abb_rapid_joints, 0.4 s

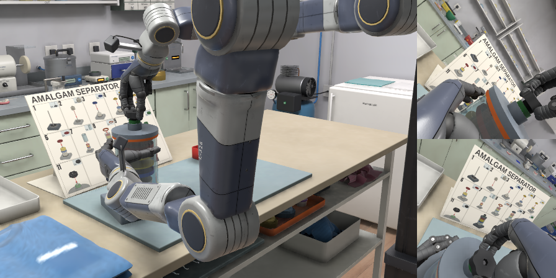R joints 13 84 -90 75 48 -80 80, 605 -33 259, 0 1 -100, 97 -23 0, 35, tips 15 22 124, 24 72 125, 6 71 125, -10 41 57, -22 41 51. L joints -15 14 4 59 133 -30 -42, 600 -15 179, 34 -93 11, -94 -34 0, 96, tips 15 18 120, 21 -110 122, 4 -112 122, -12 -113 118, -28 -110 98. Torso joints 735. Base. Camera -280 663 515, 65 -70 -28, -73 -68 0
T_ROB_R: MoveAbsJ [13.2,83.6,-89.5,75.4,47.5,-80.1,79.6], vmax, fine, tool0;
T_ROB_R: g_MoveTo 34.7;
T_ROB_R: Set_thumb [15.5,21.7,124.2];
T_ROB_R: Set_index [24.3,71.6,125.4];
T_ROB_R: Set_middle [6.4,71.2,125.2];
T_ROB_R: Set_ring [-10.1,41.3,56.8];
T_ROB_R: Set_little [-21.6,41.2,51.3];
T_ROB_L: MoveAbsJ [-14.6,14.3,3.5,59.3,132.7,-30.0,-42.0], vmax, fine, tool0;
T_ROB_L: g_MoveTo 96.0;
T_ROB_L: Set_thumb [14.8,18.3,119.9];
T_ROB_L: Set_index [20.9,-110.1,122.4];
T_ROB_L: Set_middle [3.6,-112.4,121.8];
T_ROB_L: Set_ring [-12.4,-112.9,118.3];
T_ROB_L: Set_little [-28.3,-109.6,98.0];
Set_torso [735.4];
Set_base [0.0,0.0,0.0];

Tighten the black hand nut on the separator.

T_ROB_R: MoveAbsJ [-3.4,84.4,-87.7,54.0,49.5,-102.1,109.5], vmax, fine, tool0;
T_ROB_R: g_MoveTo 19.3;
T_ROB_R: Set_thumb [17.2,34.1,121.2];
T_ROB_R: Set_index [22.4,64.9,124.2];
T_ROB_R: Set_middle [6.4,64.0,123.1];
T_ROB_R: Set_ring [-10.3,43.5,55.6];
T_ROB_R: Set_little [-21.2,41.4,50.7];
T_ROB_L: MoveAbsJ [-14.6,14.2,3.4,59.7,132.4,-29.7,-41.7], vmax, fine, tool0;
T_ROB_L: Set_thumb [14.9,18.1,119.1];
T_ROB_L: Set_index [21.0,-114.6,120.1];
T_ROB_L: Set_middle [3.6,-112.4,121.7];
T_ROB_L: Set_ring [-13.3,-113.0,118.5];
T_ROB_L: Set_little [-28.3,-110.1,98.0];
Set_torso [733.9];
Set_base [-0.1,-0.1,0.0];
